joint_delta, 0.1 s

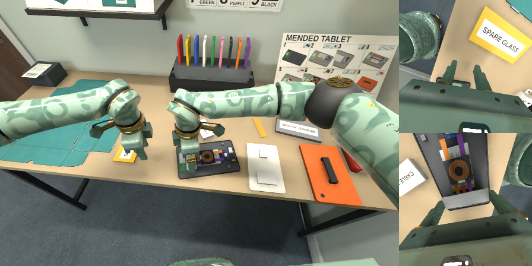R joints 87 11 -99 89 -130 94 138, 454 4 48, 0 1 -100, -100 -7 0, 103. L joints 84 37 -91 104 -134 100 131, 465 149 71, 1 -1 -100, 100 6 1, 40. Torso joints 306. Base. Head -4 52. Camera 154 -5 535, 62 -5 -78, -7 -100 0

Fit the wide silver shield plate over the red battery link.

R497500499498499497499490 E500500
